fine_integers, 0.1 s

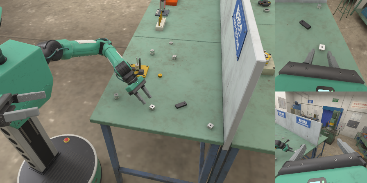R 500 -172 506, 76 65 -7, 62 -68 38, 110. L 577 345 54, 69 -13 -72, -19 -98 0, 44. Base. Camera 935 -409 916, -35 63 -69, 90 43 -6
49982,-17216,50591,-18347,-11299,-19802,11000,57697,34479,5435,28347,-2710,11558,4442,0,0,0

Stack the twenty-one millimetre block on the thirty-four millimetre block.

49998,-17222,50583,-18335,-11297,-19813,11000,57976,34170,5281,28329,-2694,11580,4442,-10,12,6
